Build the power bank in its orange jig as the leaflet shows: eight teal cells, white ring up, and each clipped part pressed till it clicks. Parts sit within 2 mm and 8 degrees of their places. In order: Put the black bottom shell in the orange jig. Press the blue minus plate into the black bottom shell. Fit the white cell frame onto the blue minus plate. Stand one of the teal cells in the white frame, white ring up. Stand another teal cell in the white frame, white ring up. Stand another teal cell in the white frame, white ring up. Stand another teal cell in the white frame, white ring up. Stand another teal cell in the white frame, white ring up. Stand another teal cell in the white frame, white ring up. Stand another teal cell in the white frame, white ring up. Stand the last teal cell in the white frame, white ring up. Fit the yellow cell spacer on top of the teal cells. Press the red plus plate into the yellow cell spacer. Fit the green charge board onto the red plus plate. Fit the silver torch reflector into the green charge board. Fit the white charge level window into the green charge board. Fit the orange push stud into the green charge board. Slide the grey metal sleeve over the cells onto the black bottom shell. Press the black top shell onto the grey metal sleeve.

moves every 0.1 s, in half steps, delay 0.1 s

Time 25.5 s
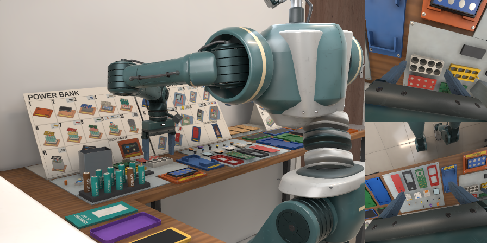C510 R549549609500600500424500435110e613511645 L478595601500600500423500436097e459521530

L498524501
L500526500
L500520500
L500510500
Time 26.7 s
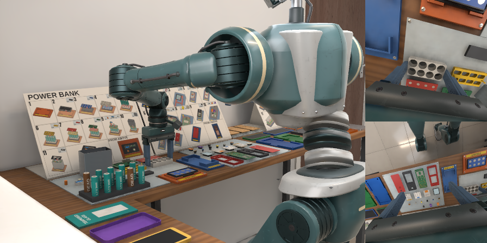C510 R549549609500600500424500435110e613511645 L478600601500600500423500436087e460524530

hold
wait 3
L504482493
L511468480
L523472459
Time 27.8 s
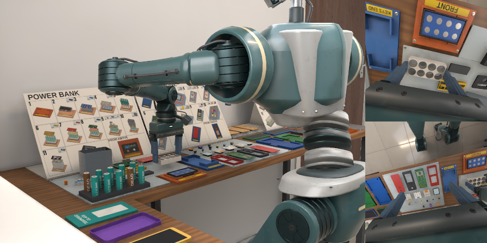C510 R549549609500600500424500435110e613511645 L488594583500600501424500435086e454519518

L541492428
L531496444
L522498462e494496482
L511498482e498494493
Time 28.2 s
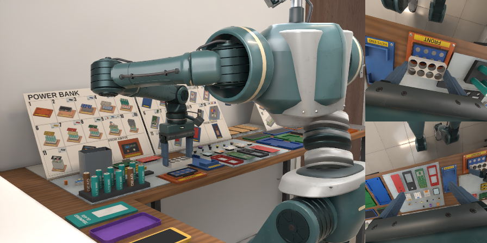C510 R549549609500600500424500435110e613511645 L495592570500600500424500435086e452519511

Le499498498
hold
hold
hold
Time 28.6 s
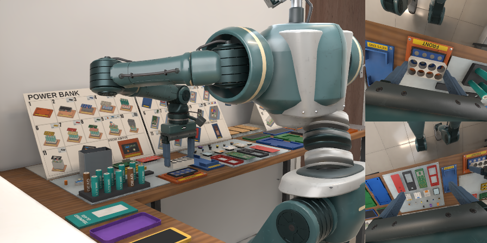C510 R549549609500600500424500435110e613511645 L495592570500600500424500435086e452518511

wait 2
L503502495504500507500
L506504491507500514500
L509504490506500516500
L506504491507500514500
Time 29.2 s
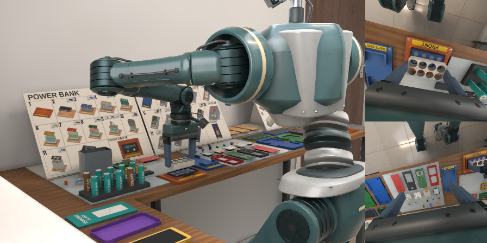C510 R549549609500600500424500435110e613511645 L496593569493600503424497435086e452518512

L504504493506500510500
L503504497502500507500
L502506499
L502510499
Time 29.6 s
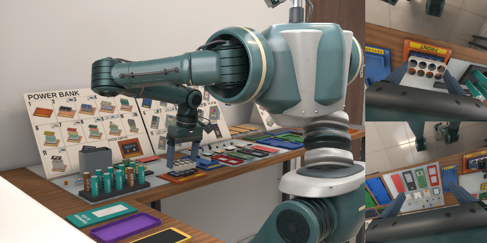C510 R549549609500600500424500435110e613511645 L497594567486599506424493435086e452519514

L500510500
L500508500
L504506499
L508502500
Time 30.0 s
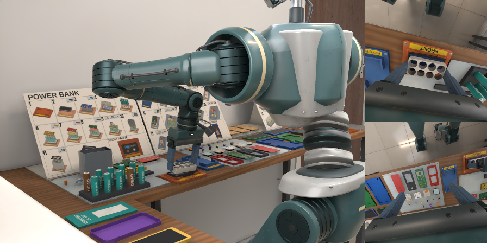C510 R549549609500600500424500435110e613511645 L498596567486599506424493435086e453520514

L506502500498500493500
L502504501495500488500e496498491
L499504502495500486500
L499504502495500486500
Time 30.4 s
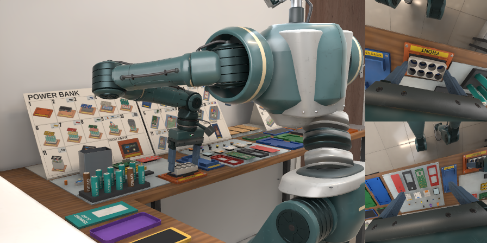C510 R549549609500600500424500435110e613511645 L498596567492600503424496435086e452520513

L499504502497500489500
L499502502496500491500
L498502501498498493500
hold
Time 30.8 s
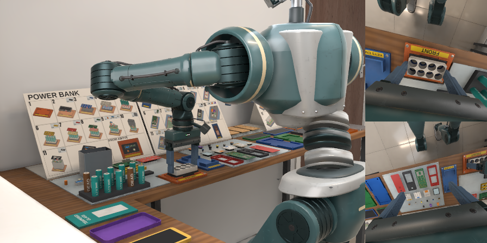C510 R549549609500600500424500435110e613511645 L498597567500600500424500435086e452521511

L498502499500500500500
L498502499
hold
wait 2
L500502500500500500510
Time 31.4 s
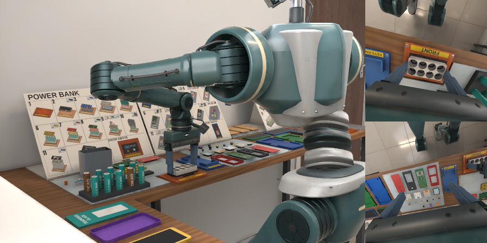C510 R549549609500600500424500435110e613511645 L498597567500600500424500435086e452521511

L500502500500500500508
hold
hold
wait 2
L497478497
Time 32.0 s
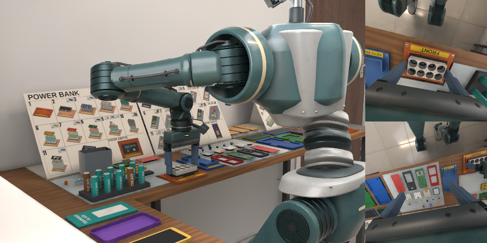C510 R549549609500600500424500435110e613511645 L498598567500600500424500435094e452521511

L493458494500502500493
L483456485500514500500e492468475
L475466477500528500500
L467474469500534500493
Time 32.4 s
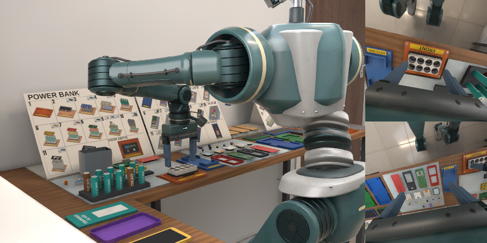C510 R549549609500600500424500435110e613511645 L494589564500600500417500444087e450515505

L462478465500536500500
L460478465500538500493
L460480465499538502500
L460484465498538501493
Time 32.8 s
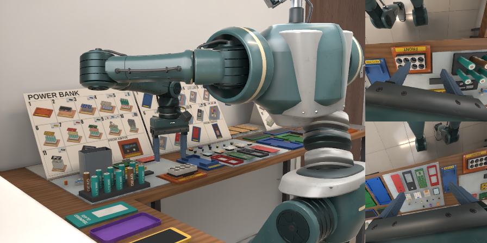C510 R549549609500600500424500435110e613511645 L486585557500600501406501467073e449512492

L460486465498538499500
L458492462500538500493
L459498460500538500500
L456500462500538500493e512494447
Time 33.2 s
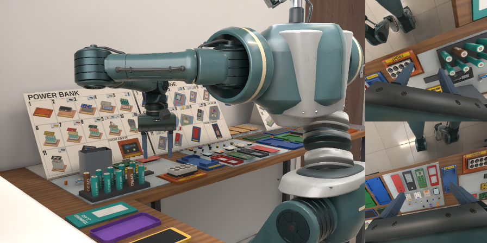C510 R549549609500600500424500435110e613511645 L477582549500600500400500495059e450512478

L458502464499536502500
L463502468499532502493
L472504474500526500500
L483504485500516500493
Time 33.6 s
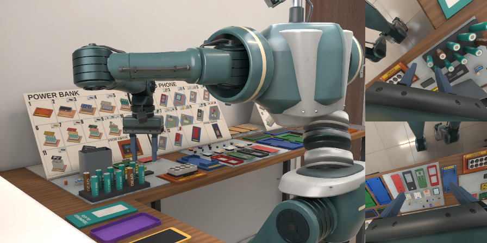C510 R549549609500600500424500435110e613511645 L468583541500600500402500521045e453511468

L495502495
L500500500499500502493
hold
L500500500500500500495
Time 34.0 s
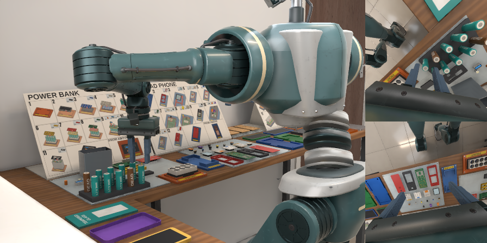C510 R549549609500600500424500435110e613511645 L467583540500600500403500526031e453511468

hold
hold
hold
L500514500
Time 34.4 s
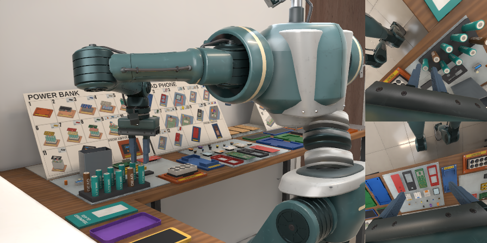C510 R549549609500600500424500435110e613511645 L467583540500600500403500526026e453511468

L499528502
L500532500
L500526500
L502514501
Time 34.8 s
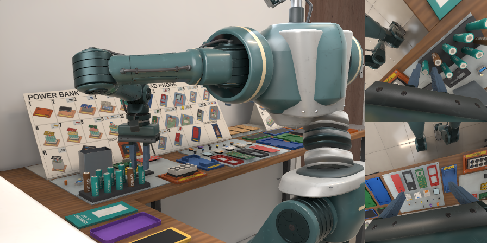C510 R549549609500600500424500435110e613511645 L467589540500600500403500526026e453513469

hold
L500500500
L500500500500500500474
hold
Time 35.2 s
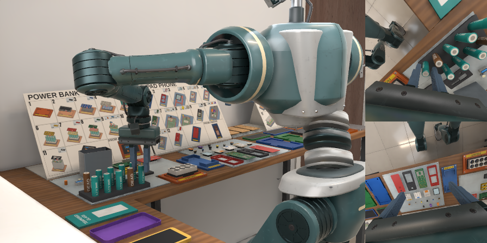C510 R549549609500600500424500435110e613511645 L467590540500600500403500526022e452513469

L500500500
hold
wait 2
L501478502
L507456506
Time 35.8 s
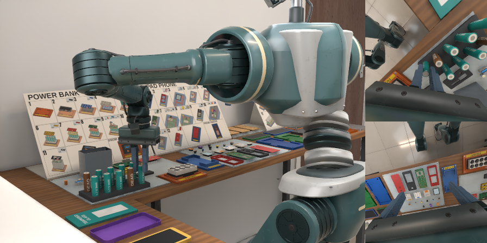C510 R549549609500600500424500435110e613511645 L467589540500600500403500526017e453513469

L525456523498496499500
L545470543498492499500e485484558
L561480561500490500500e484484587
L575488569501488498500e487490604
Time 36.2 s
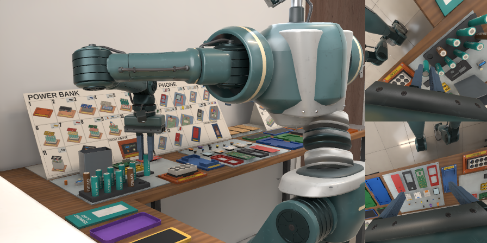C510 R549549609500600500424500435110e613511645 L476580549500600500402500521017e450510481

L578492574501488498500
L578496574502488501500
L574498571502490501500
L568498565502490499500
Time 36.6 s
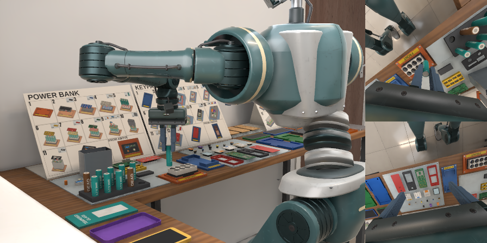C510 R549549609500600500424500435110e612511645 L494579565500600500401500512017e450509506

L551500549501492498500
L533500531500496500500e513492547
L517498515e507492522
hold
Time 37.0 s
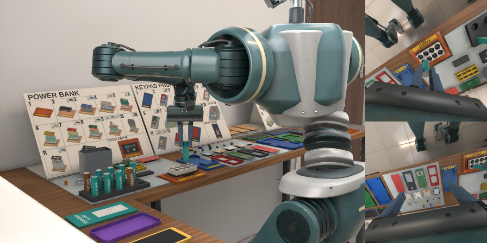C510 R549549609500600500424500435110e613511645 L502579573500600500400500508017e453509518

hold
hold
hold
hold
hold
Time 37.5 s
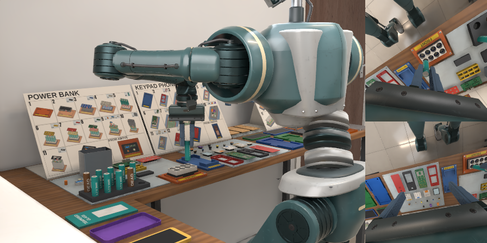C510 R549549609500600500424500435110e613511645 L502579573500600500400500508017e453509517

L499506502
L499512502
L500514500
L500512500
L500512500
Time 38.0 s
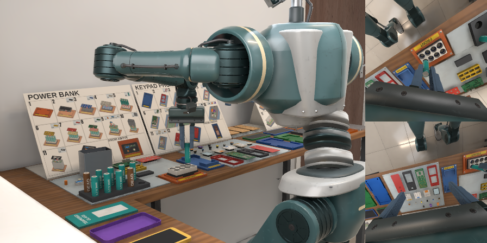C510 R549549609500600500424500435110e613511645 L502582573500600500400500508017e453511518

L500512500
L500508500
hold
hold
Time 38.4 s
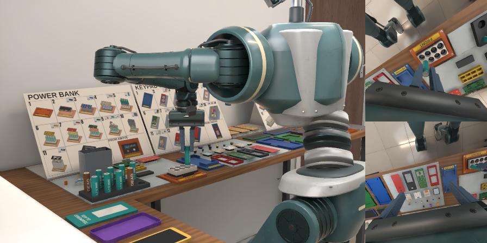C510 R549549609500600500424500435110e613511645 L502584573500600500400500508017e453512518

L500508500
L500514500
L500516500
L500512500
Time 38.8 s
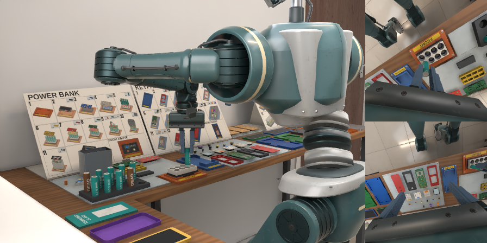C510 R549549609500600500424500435110e613511645 L502586573500600500400500508017e453513518

hold
hold
L500500500500498500510
L500500500500498500505
